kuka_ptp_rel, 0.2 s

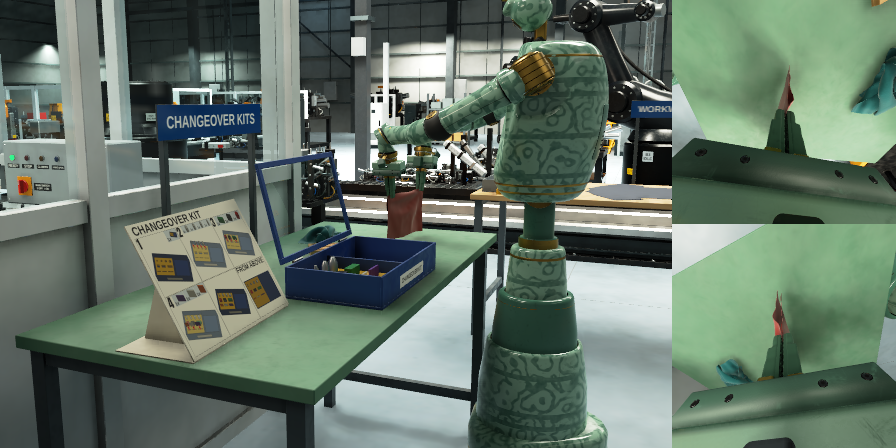R joints 57 49 -76 92 97 -84 -11, 451 -253 182, 3 17 -98, -97 24 1, 2. L joints 60 -5 -66 46 88 -97 -30, 507 -33 183, -5 -16 -99, 97 -24 -1, 2. Torso joints 519. Base. Camera -97 2306 504, 32 -93 -17, -95 -33 -1

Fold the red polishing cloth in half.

R: PTP_REL {A1 -0.03, A2 0.01, A3 0.04, A4 -0.14, A5 0.05, A6 0.05, A7 -0.19}
R: GRIP(1.9)
L: PTP_REL {A1 0.07, A2 -0.21, A3 0.00, A4 -0.37, A5 -0.04, A6 0.08, A7 -0.15}
L: GRIP(0.0)
SET_base({forward 6.6, left 53.7, turn_left 0.17})
